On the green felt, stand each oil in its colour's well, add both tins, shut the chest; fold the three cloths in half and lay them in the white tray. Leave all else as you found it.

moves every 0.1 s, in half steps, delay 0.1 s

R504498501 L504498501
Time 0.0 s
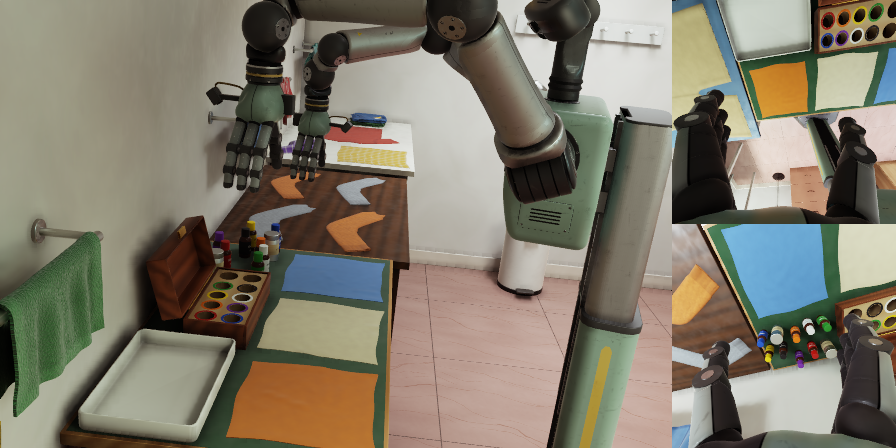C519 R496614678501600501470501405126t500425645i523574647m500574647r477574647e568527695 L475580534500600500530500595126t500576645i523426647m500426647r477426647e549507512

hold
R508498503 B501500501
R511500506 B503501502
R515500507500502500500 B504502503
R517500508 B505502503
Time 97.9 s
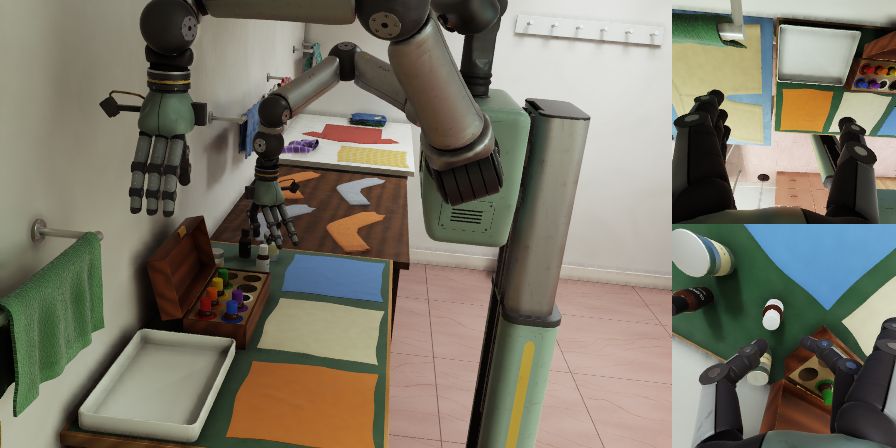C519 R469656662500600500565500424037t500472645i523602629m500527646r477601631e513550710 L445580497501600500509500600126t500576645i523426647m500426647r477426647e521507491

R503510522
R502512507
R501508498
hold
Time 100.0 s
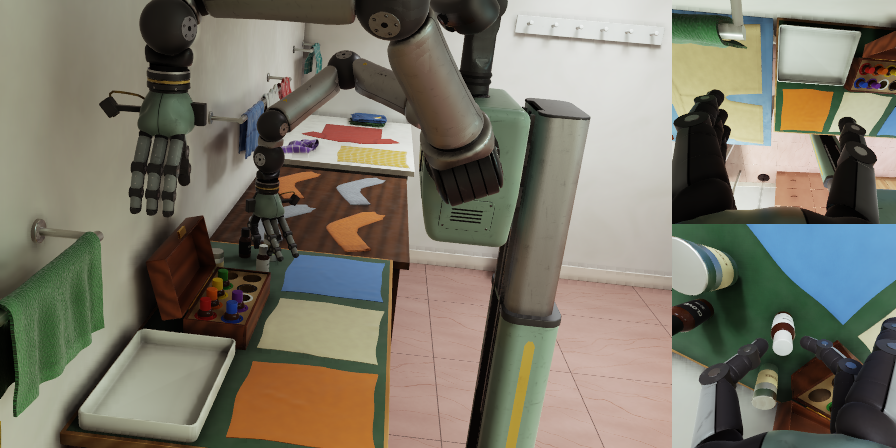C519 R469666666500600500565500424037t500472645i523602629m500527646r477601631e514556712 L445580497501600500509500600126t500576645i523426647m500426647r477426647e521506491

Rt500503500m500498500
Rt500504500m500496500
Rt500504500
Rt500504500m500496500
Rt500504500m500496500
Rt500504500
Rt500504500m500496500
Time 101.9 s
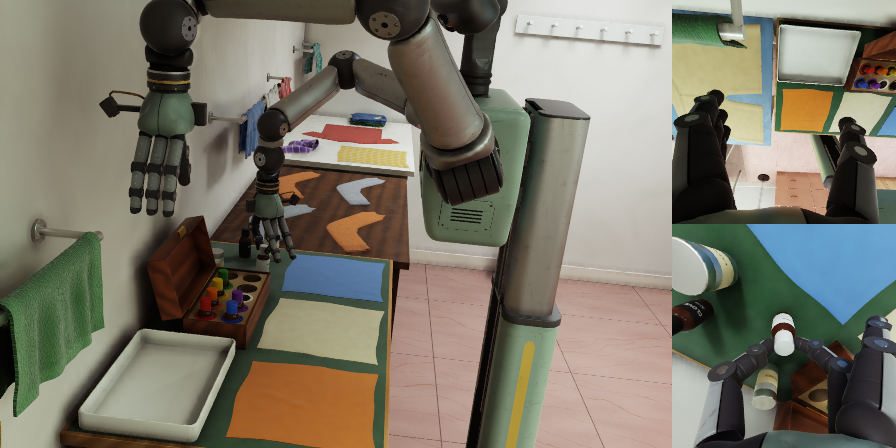C519 R469666666500600500565500424017t500482644i523588640m500517646r477590640e514556712 L445580497501600500509500600126t500576645i523426647m500426647r477426647e521506491

R503496500i500495503
R503490500i500493504
R502480501
R502468501
R503456500
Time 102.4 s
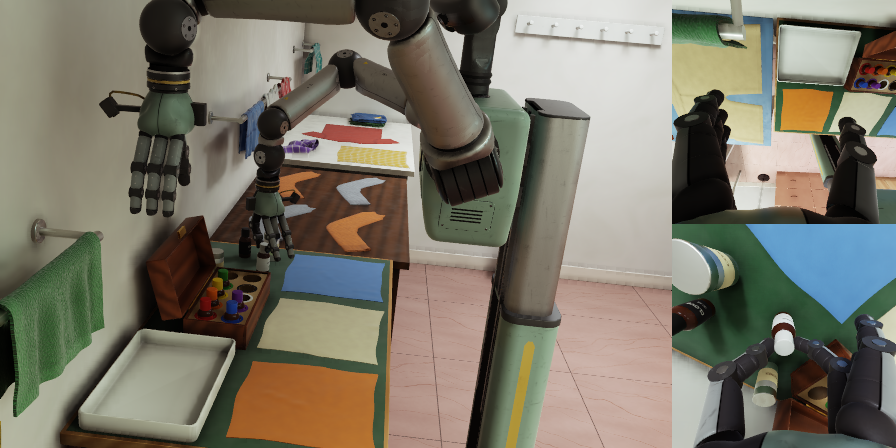C519 R469663666500600500565500424017t500482644i523582644m500517646r477589640e515554713 L445580497501600500509500600126t500576645i523426647m500426647r477426647e521506491

R503446500e508466496
R501438498i500498501e511464499
R502434497e510470497
R502448478e497476488
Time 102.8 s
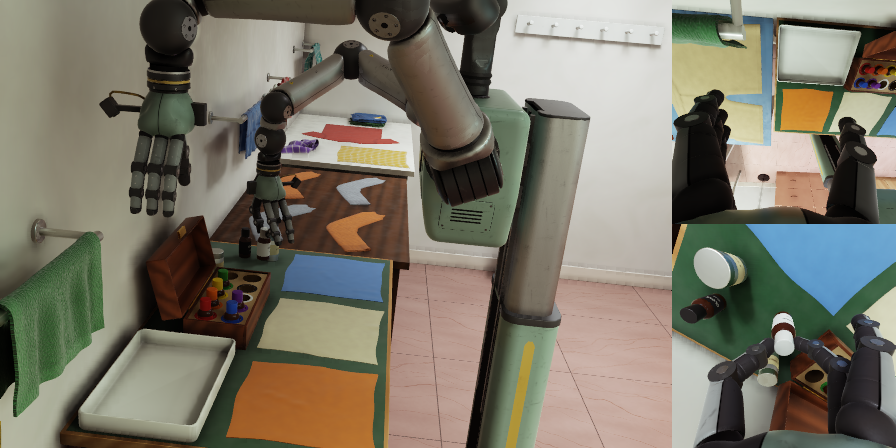C519 R469651666500600500565500424017t500482644i523580644m500517646r477589640e518547713 L445580497501600500509500600126t500576645i523426647m500426647r477426647e521507491

R497470452e474482468
R495488428
R492496418
R493498411
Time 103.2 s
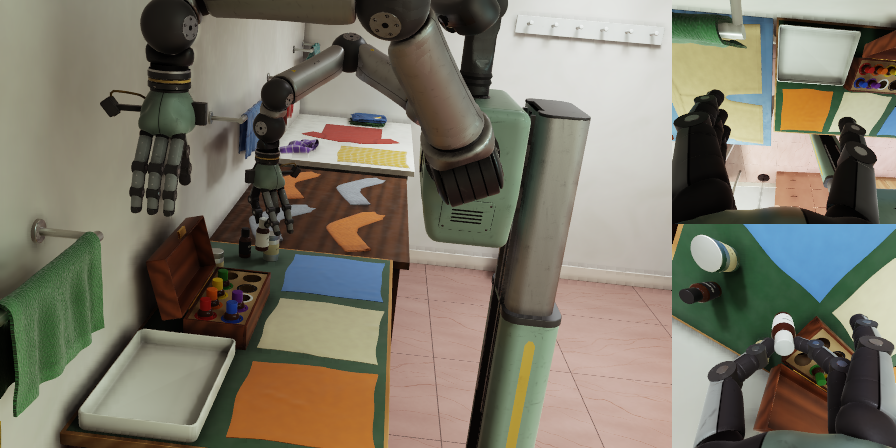C519 R468645657500600500565500424017t500482644i523579645m500517646r477589640e514544708 L445580497501600500509500600126t500576645i523426647m500426647r477426647e521507491

R493498414
R493498414e454496432
R495498415
R494498412
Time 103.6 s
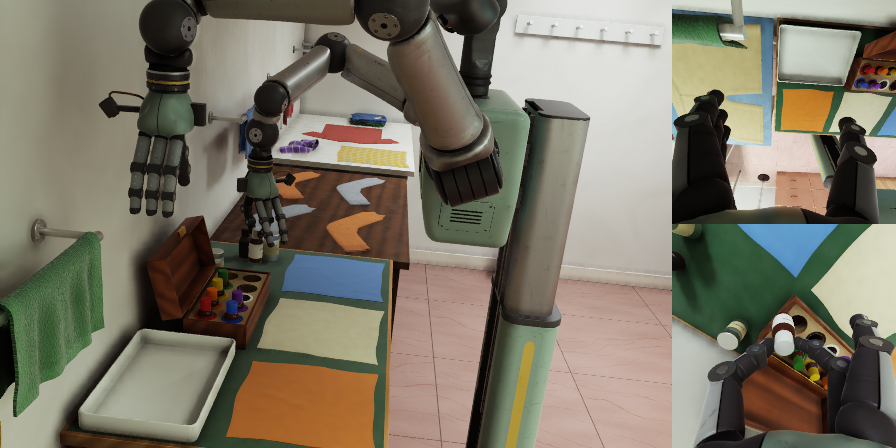C519 R466645637500600501565500424017t500482644i523579645m500517646r477589640e503544694 L445580497501600500509500600126t500576645i523426647m500426647r477426647e521507491

R493498414
R494498417498500499500
R494498422
R497500429e479504436
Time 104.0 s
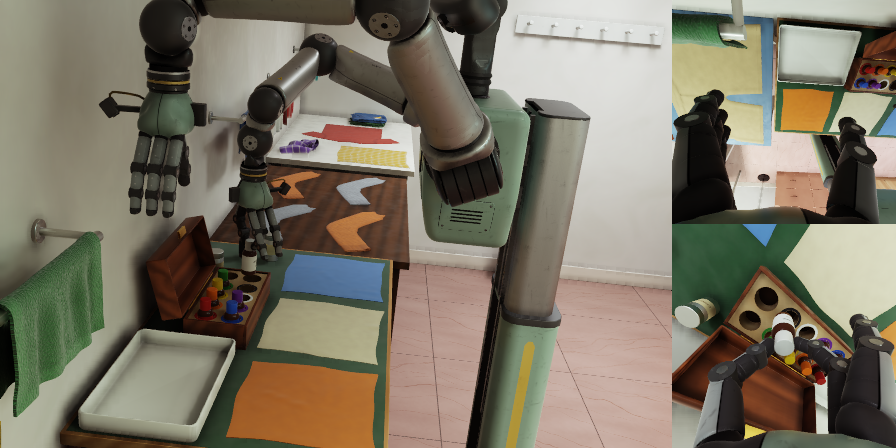C519 R464645618500600500565500424017t500482644i523579645m500517646r477589640e496545679 L445580497501600500509500600126t500576645i523426647m500426647r477426647e521507491

R497500442e484502442
R496508459e487508457
R499520479
R502524494
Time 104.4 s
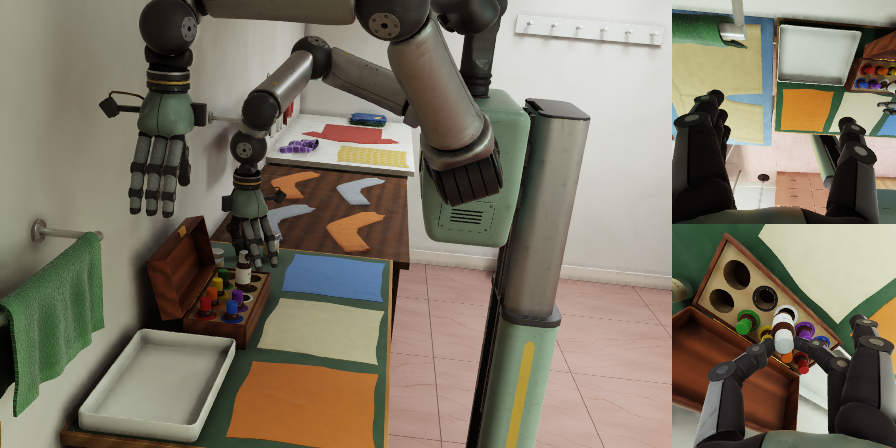C519 R463646604500600500565500424017t500482644i523579645m500517646r477589640e492545666 L445580496501600500509500600126t500576645i523426647m500426647r477426647e521506491

R502518501
R502510501
hold
hold
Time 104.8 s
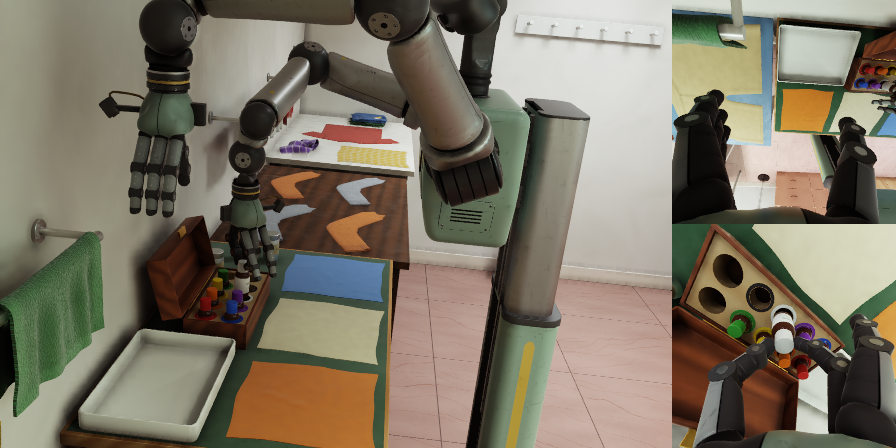C519 R462651603500600500565500424017t500482644i523579645m500517646r477589640e491548665 L445580497501600500509500600126t500576645i523426647m500426647r477426647e521506491

hold
R503498502
hold
hold
R504498505
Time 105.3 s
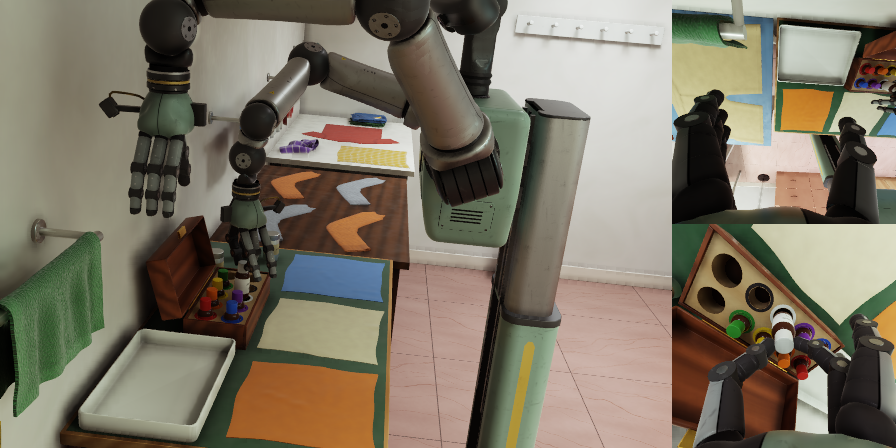C519 R463651603500600500565500424017t500482644i523579645m500517646r477589640e491548665 L445580497501600500509500600126t500576645i523426647m500426647r477426647e521507491

hold
hold
hold
R500500503498500499500
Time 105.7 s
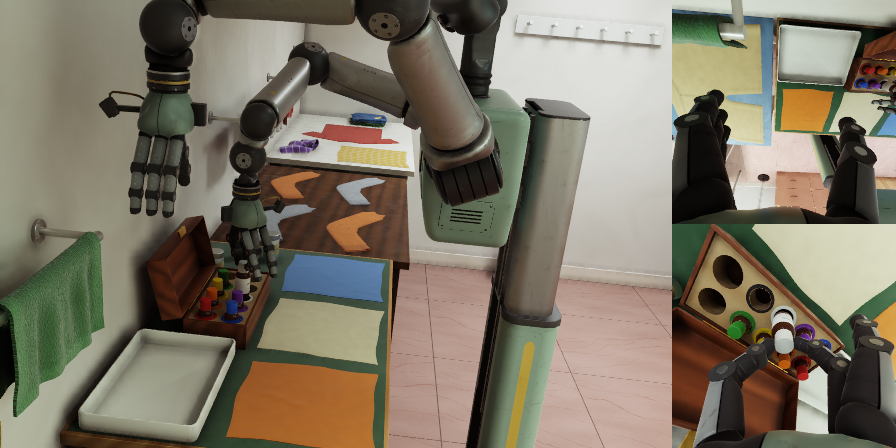C519 R463651604500600500565500424017t500482644i523579645m500517646r477589640e491548666 L445580497501600500509500600126t500576645i523426647m500426647r477426647e521507491

R500504503495500496500
R502506504
R503508502
R504510501
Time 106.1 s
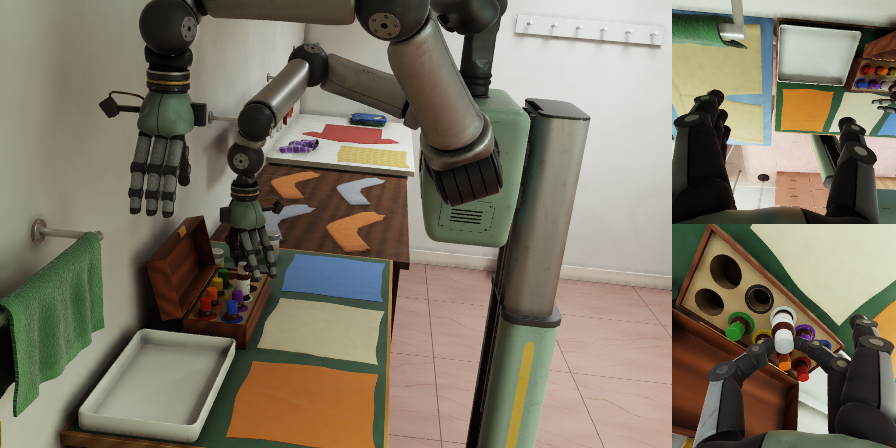C519 R462652604502600498565497424017t500482644i523579645m500517646r477589640e491549667 L445580497501600500509500600126t500576645i523426647m500426647r477426647e521507491

R503510500
R502512501
R502516501
R503520502
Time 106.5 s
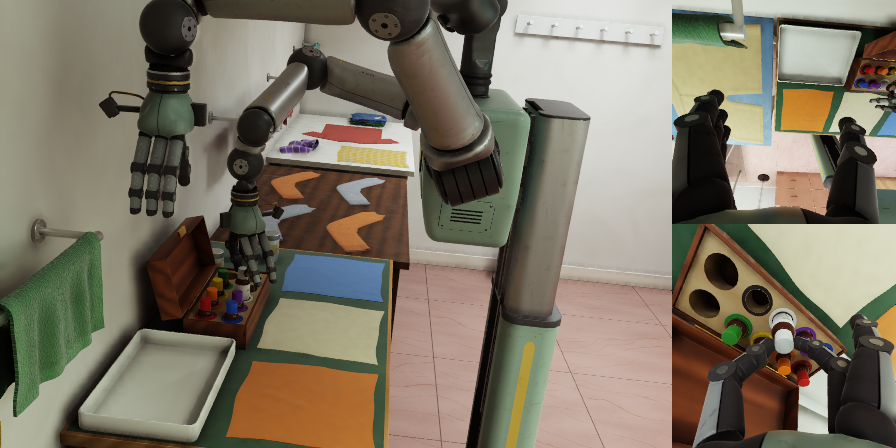C519 R463655604502600498565497424017t500482644i523579645m500517646r477589640e490551666 L445580497501600500509500600126t500576645i523426647m500426647r477426647e521507491

R502522504
R503522502
R502520501
R502514501
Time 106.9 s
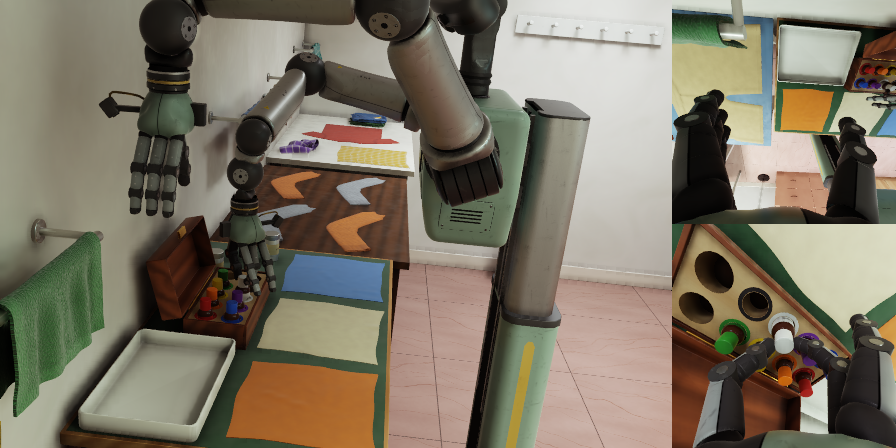C519 R463660604502600498565497424017t500482644i523579645m500517646r477589640e489555666 L445580497501600500509500600126t500576645i523426647m500426647r477426647e521507491

R502510501
R502506501
R503504502
hold
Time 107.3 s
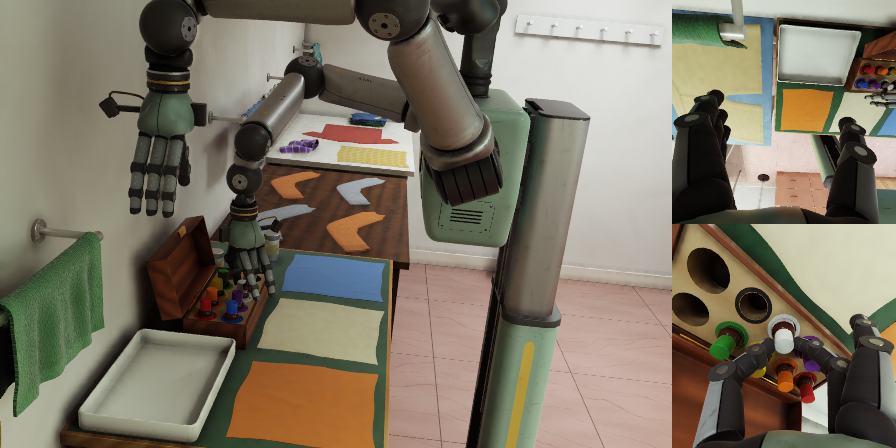C519 R462663604502600498565497424017t500482644i523579645m500517646r477589640e489557666 L445580497501600500509500600126t500576645i523426647m500426647r477426647e521507491

hold
R502498501
hold
hold
hold
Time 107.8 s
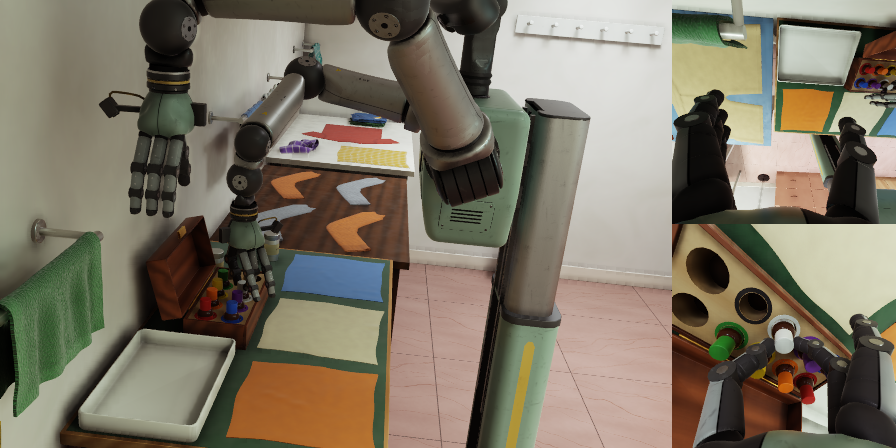C519 R462663604502600498565497424019t500481645i523579645m500518646r477589640e489557666 L445580497501600500509500600126t500576645i523426647m500426647r477426647e521507491

Rt500506498m500491497
Rt500500501m500499500
Rt500499500m500501500
hold
Rt500499499m500501499
Rm500501500
Rt500495500i500502499m500505500r500501499
Rt500492500i500512493m500507500r500507495
Ri500517490m500506500r500506496
Ri500517489r500511491
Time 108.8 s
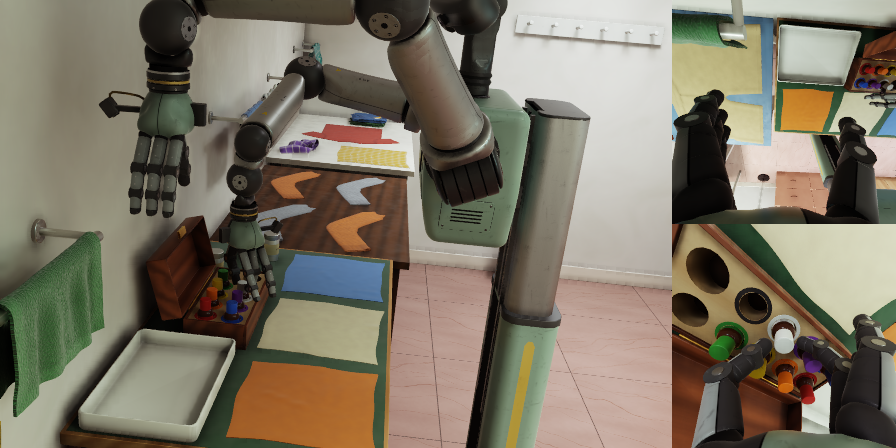C519 R462663604502600498565497424030t500475644i523585642m500524646r477591639e489557666 L445580497501600500509500600126t500576645i523426647m500426647r477426647e521507491

Ri500511492m500502501
Rt500499501i500506495r500507494
Ri500504496r500505496
Ri500503497
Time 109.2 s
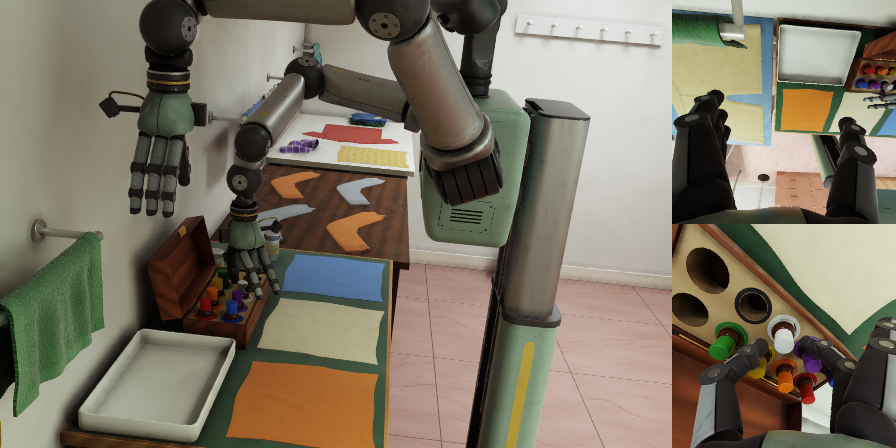C519 R462663604502600498565497424037t500472645i523599632m500527647r477601630e489557666 L445580497501600500509500600126t500576645i523426647m500426647r477426647e521507491

Ri500504496
Ri500504496
hold
R503496502
R503490502
R503480502
R503468502i500504496
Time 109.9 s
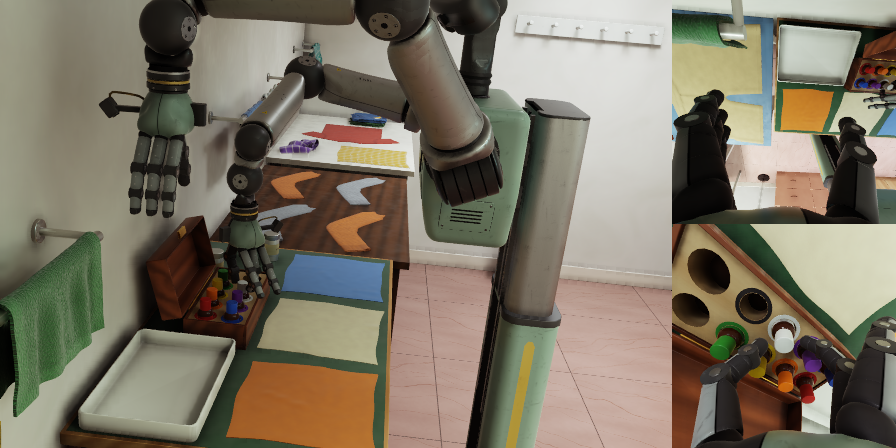C519 R463662604502600498565497424037t500472645i523598633m500527647r477602629e489556666 L445580497501600500509500600126t500576645i523426647m500426647r477426647e521507491

R501468516
R497478536500504500500e509484525
R497488556e512488540
R496494570500504500500i500504496e516490551
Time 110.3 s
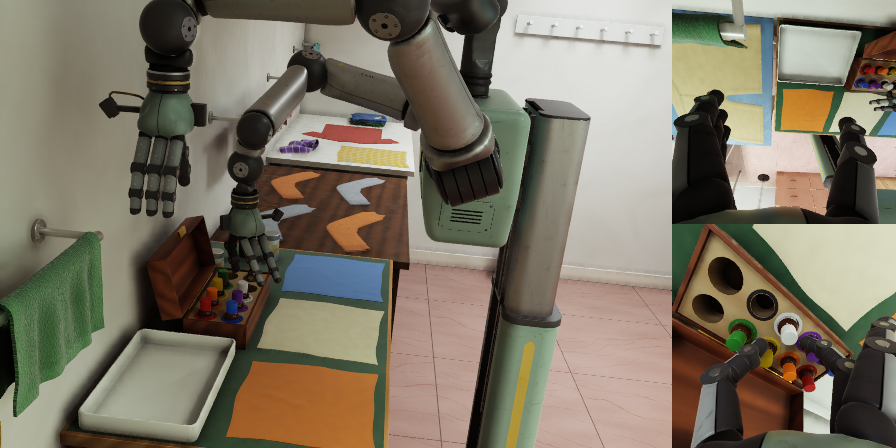C519 R462656607502600498564497423037t500472645i523598633m500527647r477602629e491552669 L445580496501600500509500600126t500576645i523426647m500426647r477426647e521507491

R494498579500506500500
R494500586502506501500
R496498588502506501500i500507494
R496498588500506500500
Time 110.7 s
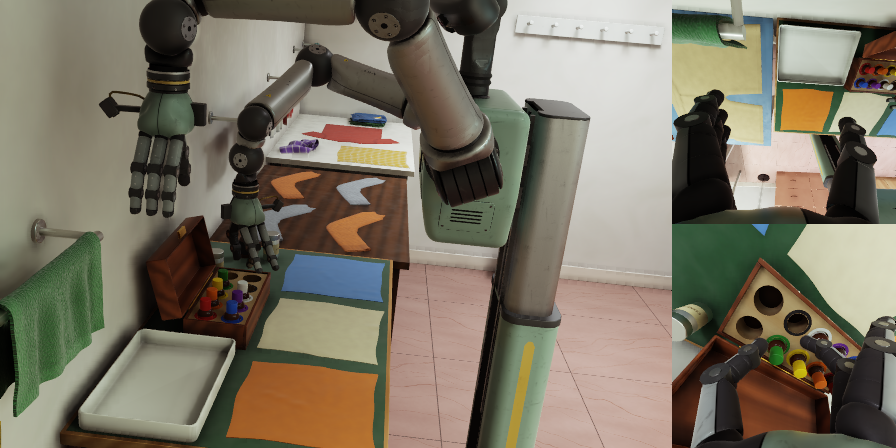C519 R460656626501600498561498421037t500472645i523598633m500527647r477602629e497551686 L445580497501600500509500600126t500576645i523426647m500426647r477426647e521507491

R494500586500506500500i500504496
R495500585502506501500e527496546
R494498586502506501500e528494542
R492496585502504501500i500504497e530498543
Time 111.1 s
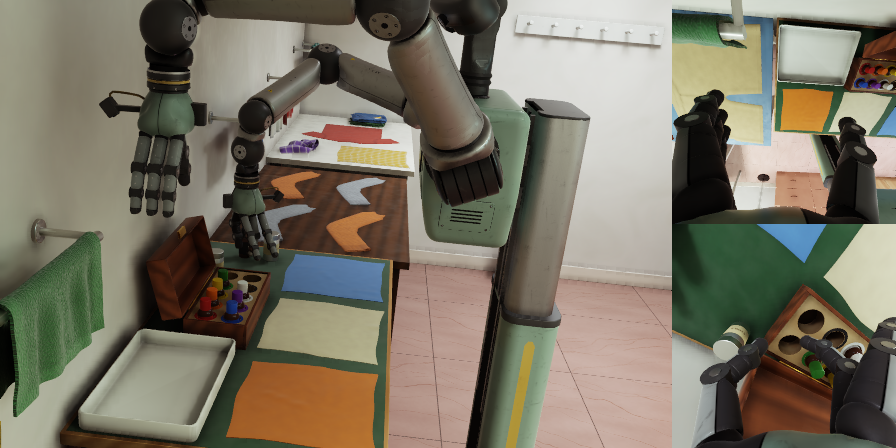C519 R459656643501600499558498418037t500472645i523601631m500527647r477602629e502551695 L445580497501600500509500600126t500576645i523426647m500426647r477426647e521507491

R495498585502504501500i500504496e529502540
R494498586502506501500e529502538
R495500585502506501500i500501499e527502534
R495500585500506500500e525504530
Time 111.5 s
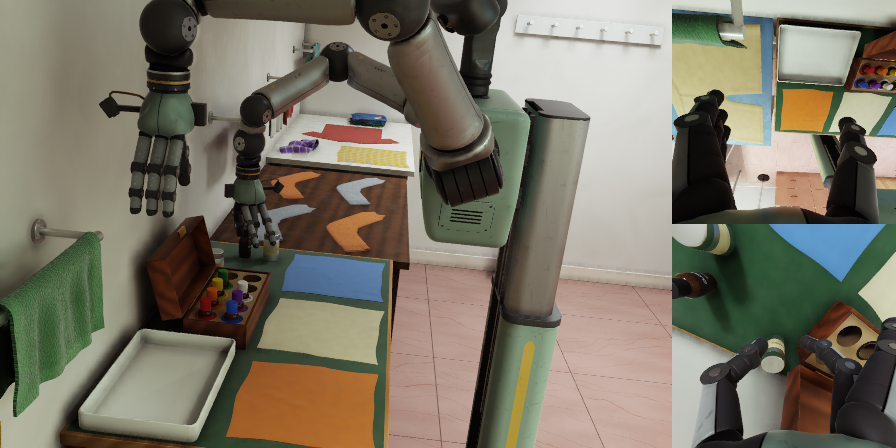C519 R457656664500600499554499416037t500472645i523602629m500527647r477602629e511550707 L445580497501600500509500600126t500576645i523426647m500426647r477426647e521507491

R494498586500506500500e527518534
R495498585502506501500e526524532
R496498580502506501500
R497498573502506501500
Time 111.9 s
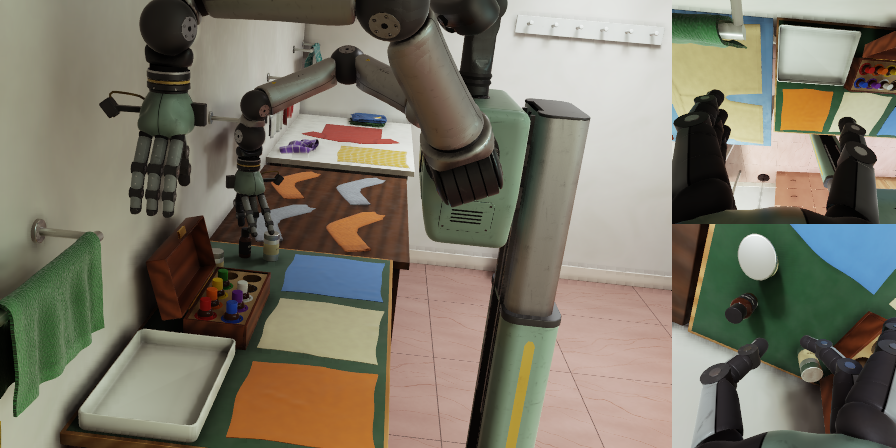C519 R456656681500600499551499414037t500472645i523603629m500527647r477602629e516553713 L445580497501600500509500600126t500576645i523426647m500426647r477426647e521507491

R498502562
R499504544502502501500
R499508527
R499512512
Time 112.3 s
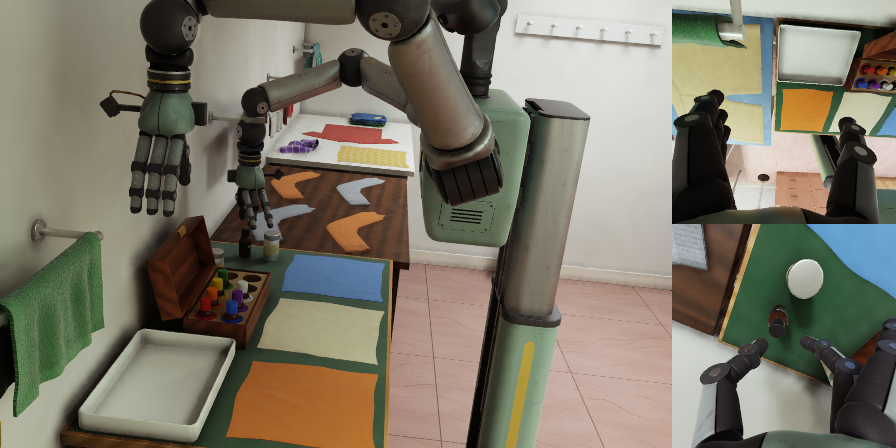C519 R455656694500600500548500412037t500472645i523603629m500527647r477602629e520555717 L445580497501600500509500600126t500576645i523426647m500426647r477426647e521507491

R502510501
hold
hold
hold
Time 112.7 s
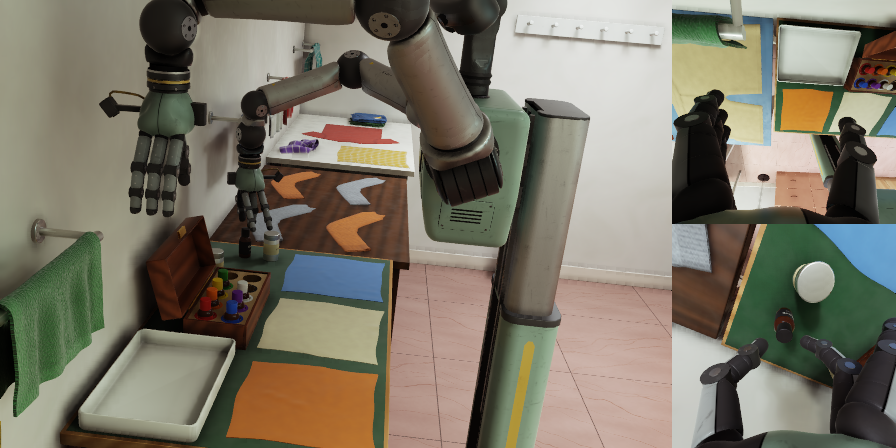C519 R455659696500600500548500412037t500472645i523603629m500527647r477602629e519556717 L445580497501600500509500600126t500576645i523426647m500426647r477426647e521507491

hold
hold
R500498497
hold
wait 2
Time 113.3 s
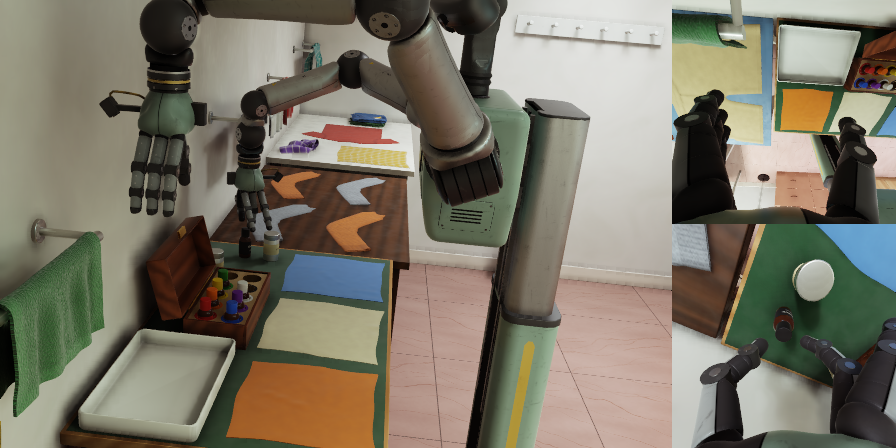C519 R454658695500600500548500412037t500472645i523603629m500527647r477602629e519556717 L445580497501600500509500600126t500576645i523426647m500426647r477426647e521507491

R503502500
R503506500
R503514500
R503520500
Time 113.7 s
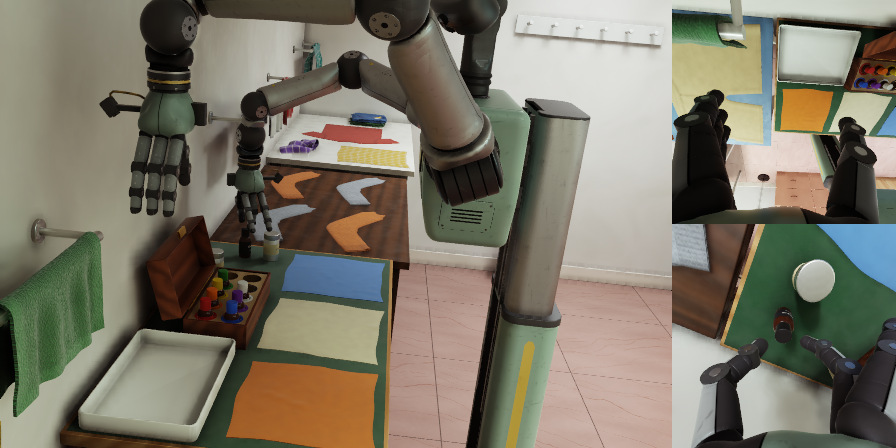C519 R454660695500600500548500412037t500472645i523603629m500527647r477602629e519556717 L445580497501600500509500600126t500576645i523426647m500426647r477426647e521507491

R503524500e493524499
R503522500
R503516500
R501508498
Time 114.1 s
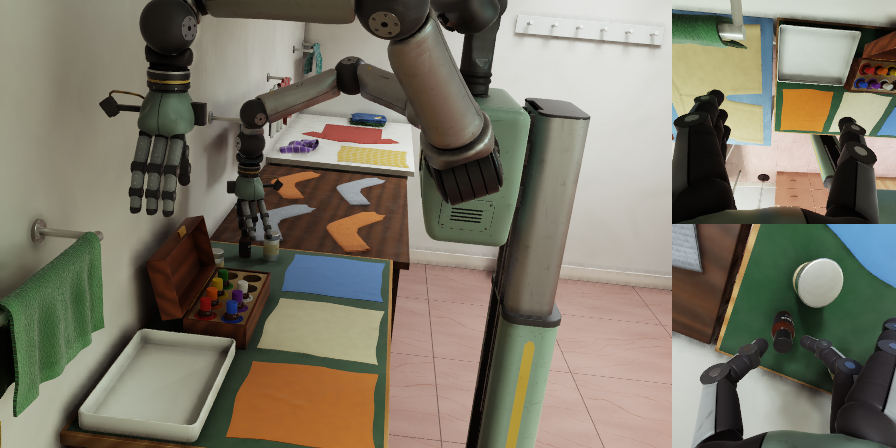C519 R455665695500600500548500412037t500472645i523603629m500527647r477602629e518560717 L445580497501600500509500600126t500576645i523426647m500426647r477426647e521506491

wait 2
R503498500
hold
Rt500503500m500498500
Rt500506500m500494500
hold
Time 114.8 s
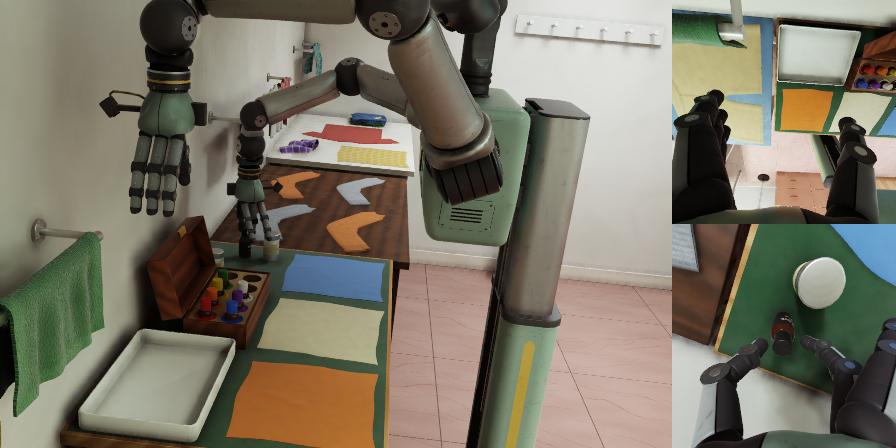C519 R454666695500600500548500412035t500473645i523603629m500526647r477602629e518560717 L445580497501600500509500600126t500576645i523426647m500426647r477426647e521506491

Rt500506500m500494500
Rt500506500m500494500
Rt500506500m500494500
Rt500506500m500494500
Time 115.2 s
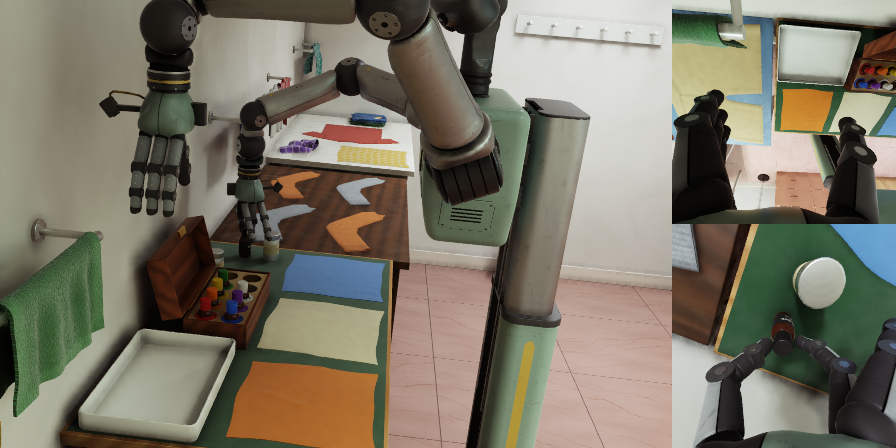C519 R454666695500600500548500412023t500479645i523603629m500519647r477602629e518560717 L445580497501600500509500600126t500576645i523426647m500426647r477426647e521506491

Rt500503499m500496499
Rt500507497i500496503m500489495r500498501
Rt500511495i500494505m500481492r500495504
Rt500513494i500494505m500480491r500494505
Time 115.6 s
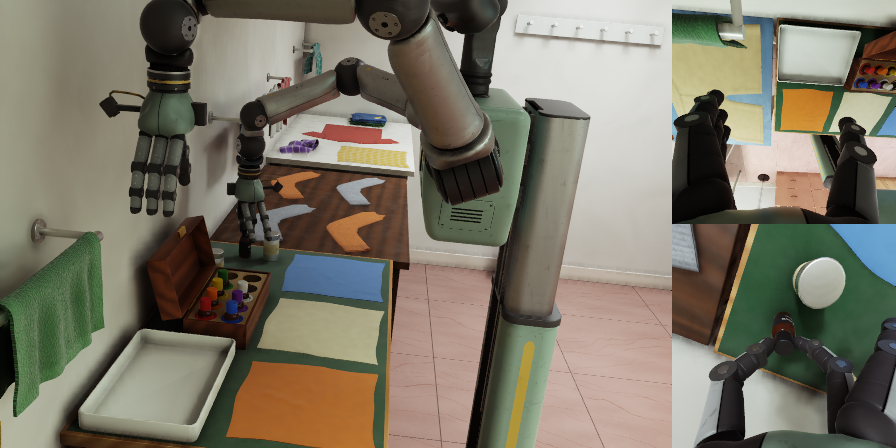C519 R455666695500600500548500412018t500481645i523601631m500517647r477601631e518560717 L445580497501600500509500600126t500576645i523426647m500426647r477426647e521506491

Rt500514495i500494505m500480492r500494505
Rt500513495i500494505r500494505
Ri500493505r500493505
Ri500493504m500479491r500493505
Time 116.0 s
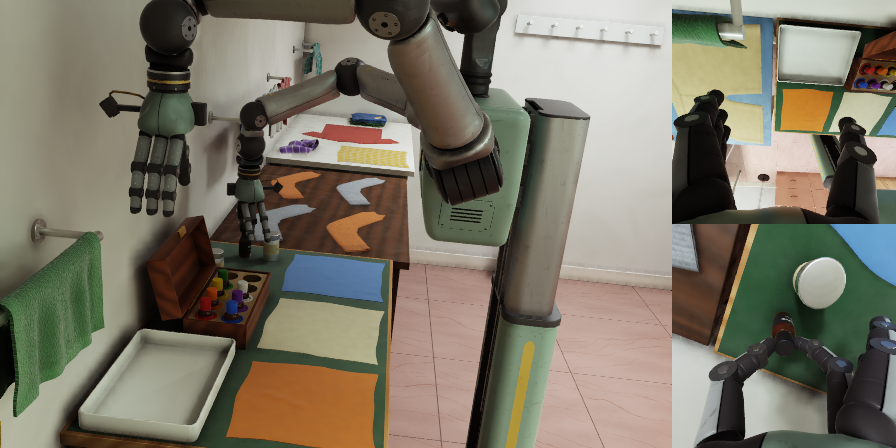C519 R454666695500600500548500412017t500482645i523594636m500517647r477594636e518560717 L445580497501600500509500600126t500576645i523426647m500426647r477426647e521506491

Ri500493504r500494504
Ri500493504r500495503
Ri500493504
R502492501i500493504r500497502
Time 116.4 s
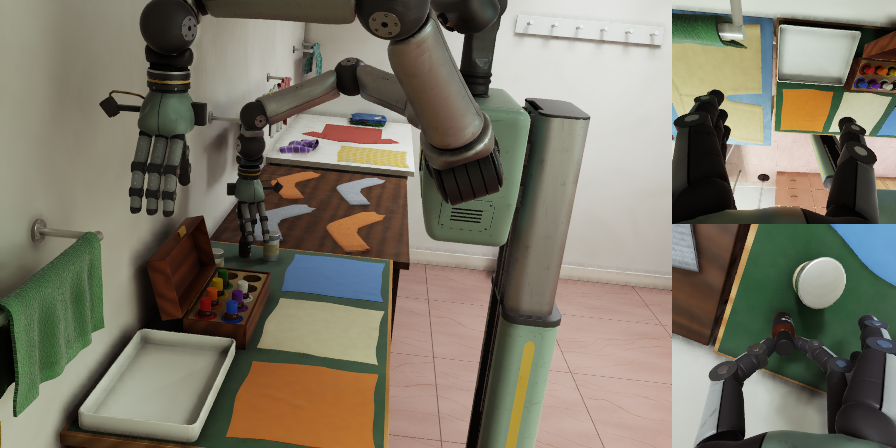C519 R454666695500600500548500412017t500482645i523585641m500517647r477587641e518560717 L445580497501600500509500600126t500576645i523426647m500426647r477426647e521506491

R502484501r500497502
R503474500
R504462498i500498501r500499500
R501448498
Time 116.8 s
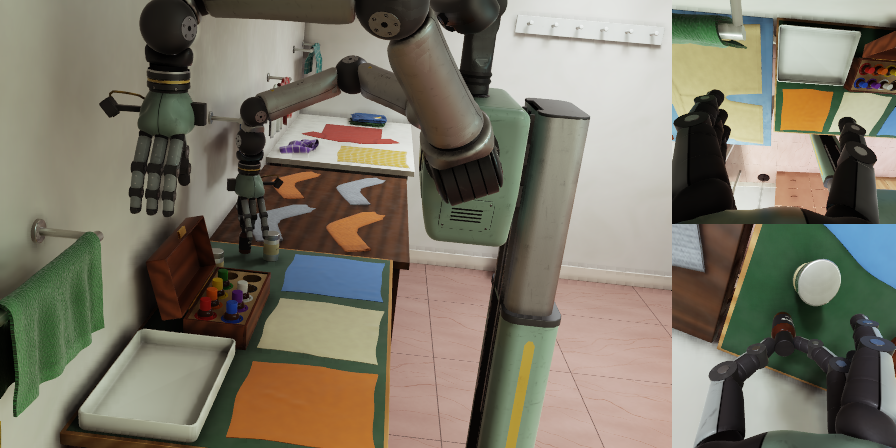C519 R454662695500600500548500412017t500482645i523580645m500517647r477584643e519559717 L445580497501600500509500600126t500576645i523426647m500426647r477426647e521506491

R503440500
R503434500i500499500r500498501
R504436495r500496502
R506452469
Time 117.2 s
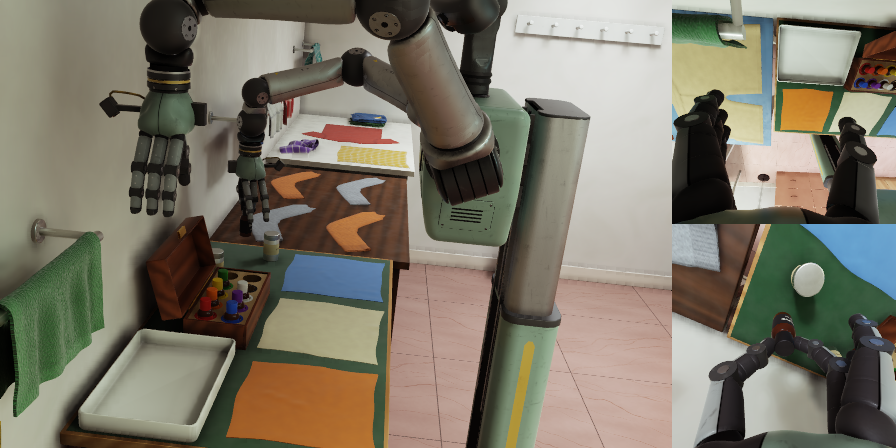C519 R454649695499600500548500412017t500482645i523578645m500517647r477583643e521554718 L445580497501600500509500600126t500576645i523426647m500426647r477426647e521506491

R508472443501496498500
R510488425501494498500e476488476
R510496415500494500500e474492475
R513498411500492500500e469496471
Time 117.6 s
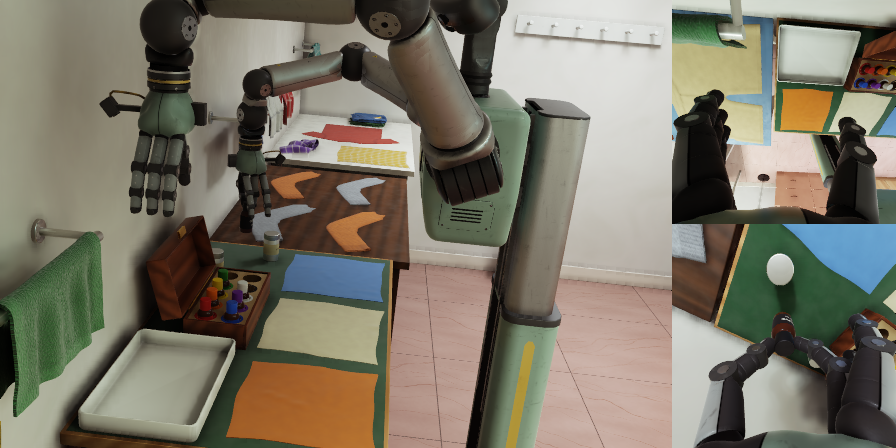C519 R456644682500600500551500414017t500482645i523578645m500517647r477580644e519550716 L445580497501600500509500600126t500576645i523426647m500426647r477426647e521506491

R513498411498492499500e467486464
R513498411498494499500e466474456
R512498413500494500500e466480456
R513498414500494500500e465492457
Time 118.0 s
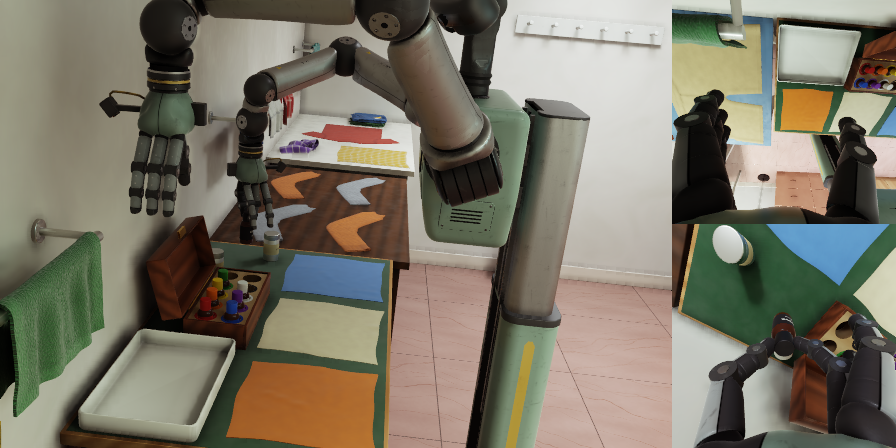C519 R458644662500600501555500417017t500482645i523578645m500517647r477580644e513547708 L445580497501600500509500600126t500576645i523426647m500426647r477426647e521507491

R514498413498494499500e464498455
R513498411498492499500e464498452
R512498413499492502500e465500447
R512498413499494502500e464500442
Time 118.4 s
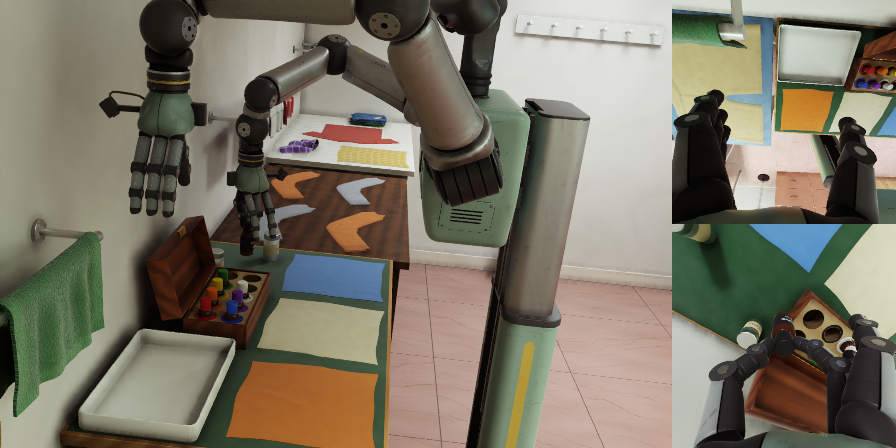C519 R461644640500600500560500420017t500482645i523578645m500517647r477580644e503545695 L445580497501600500509500600126t500576645i523426647m500426647r477426647e521507491

R515500415498494499500
R514498420498494499500
R511498427500494500500
R508502441499494502500
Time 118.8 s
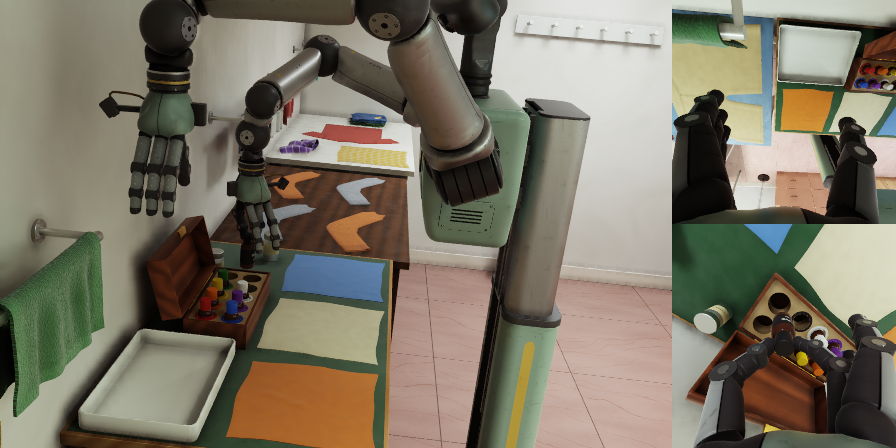C519 R463644624500600500563500422017t500482645i523578645m500517647r477580644e498545686 L445580497501600500509500600126t500576645i523426647m500426647r477426647e521507491

R509510456
R506520476
R503528492
R503524500
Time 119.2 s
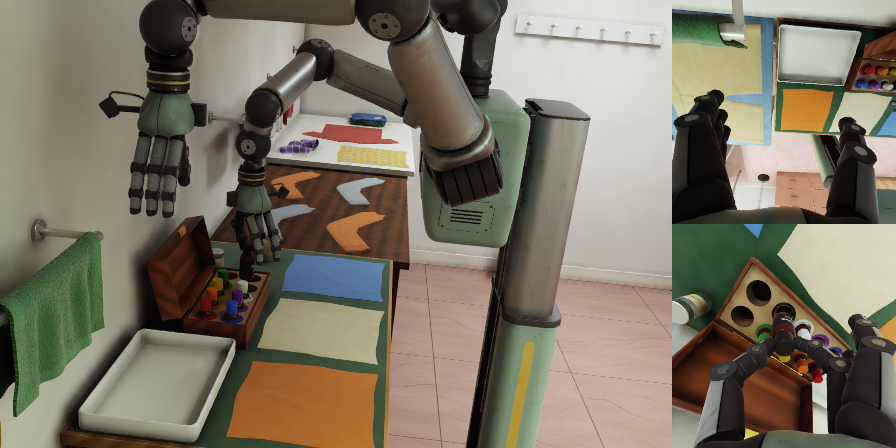C519 R464648616500600500565500424017t500482645i523578645m500517647r477580644e494549678 L445580497501600500509500600126t500576645i523426647m500426647r477426647e521507491

R502514501
R502506501
hold
R503498502
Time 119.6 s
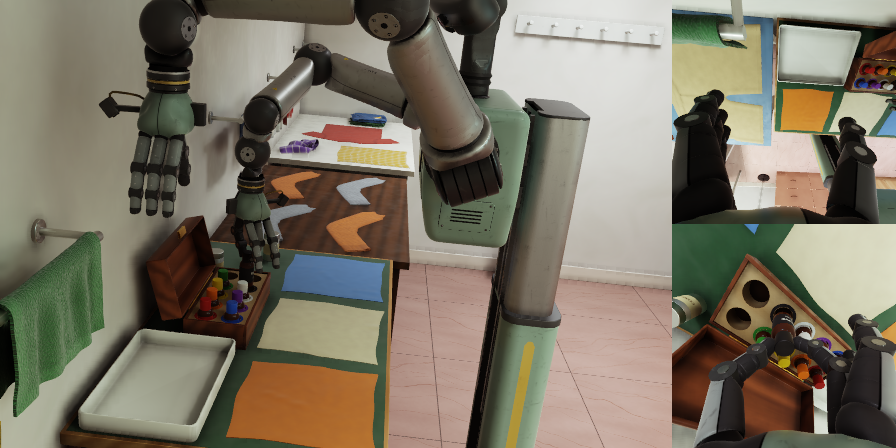C519 R464651616500600500565500424017t500482645i523578645m500517647r477580644e494550678 L445580497501600500509500600126t500576645i523426647m500426647r477426647e521507491

hold
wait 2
R502498504
hold
hold
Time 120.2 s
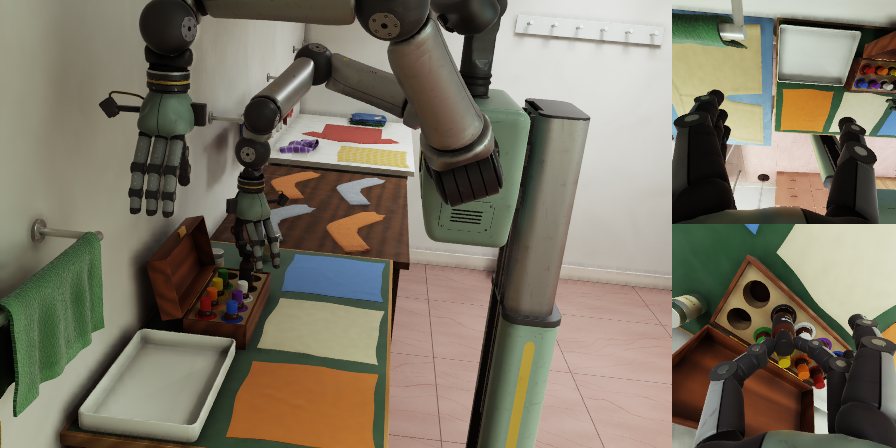C519 R464651616500600500565500424017t500482645i523578645m500517647r477580644e494550678 L445580497501600500509500600126t500576645i523426647m500426647r477426647e521507491

R503498502
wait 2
R503500502498498499500
R505504504497498498500
R504506505497500498500
R504506505
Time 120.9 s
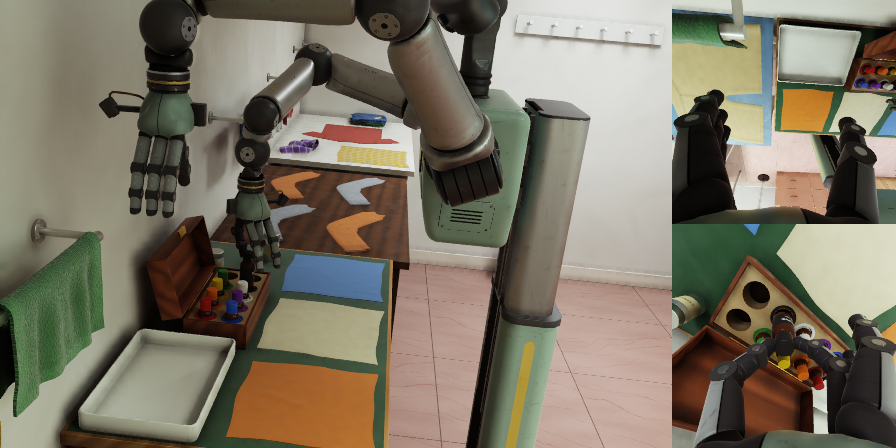C519 R464651616501600498565498424017t500482645i523578645m500517647r477580644e494551679 L445580497501600500509500600126t500576645i523426647m500426647r477426647e521507491

R503508502497500500500
R503510500
R502510501
R503510502e498500493
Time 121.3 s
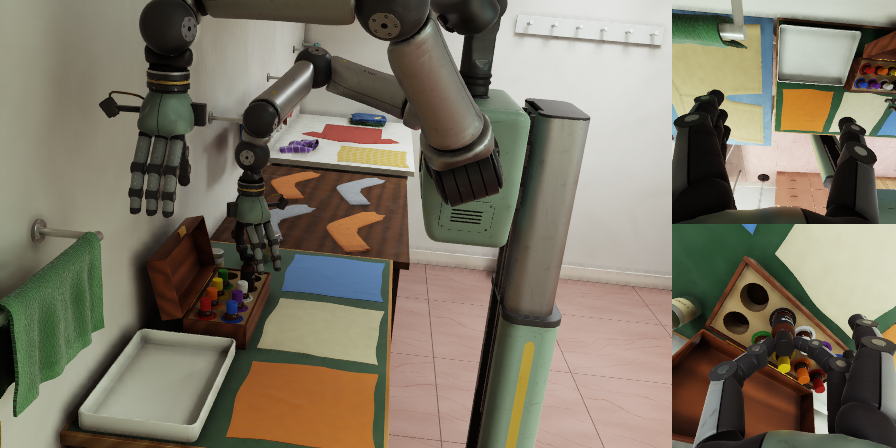C519 R464654617501600497565497424017t500482645i523578645m500517647r477580644e494553680 L445580497501600500509500600126t500576645i523426647m500426647r477426647e521507491

R503512502e498500493
R502514501e496508495
R502518501e495514494
R503522502e495516496
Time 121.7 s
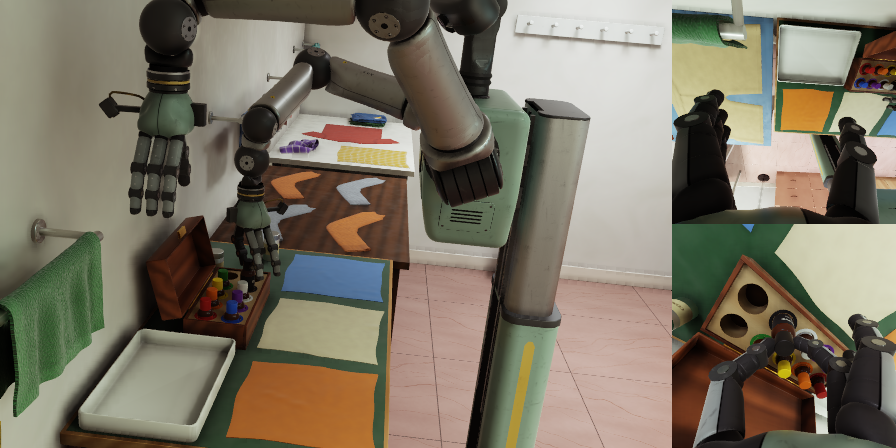C519 R464656617501600497565497424017t500482645i523578645m500517647r477580644e493553679 L445580497501600500509500600126t500576645i523426647m500426647r477426647e521507491

R503524502e495518496
R502520501e495516496
R503516500
R502512501
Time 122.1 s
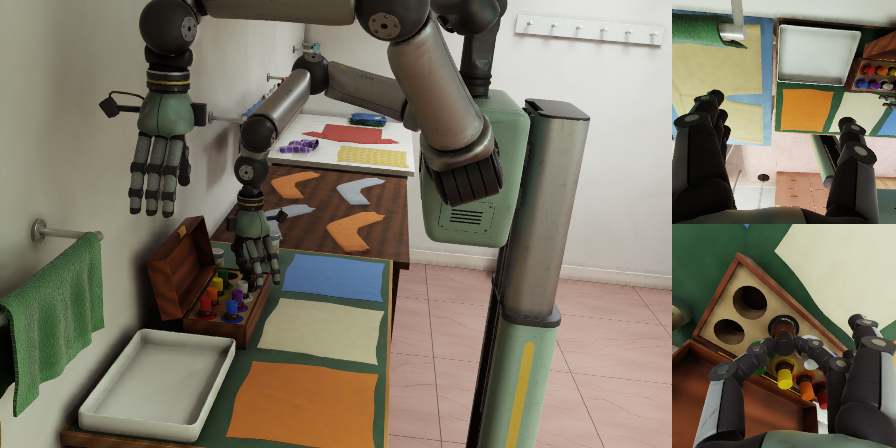C519 R464662617501600497565497424017t500482645i523578645m500517647r477580644e492557678 L445580497501600500509500600126t500576645i523426647m500426647r477426647e521507491

R502508501
hold
R503500502
hold
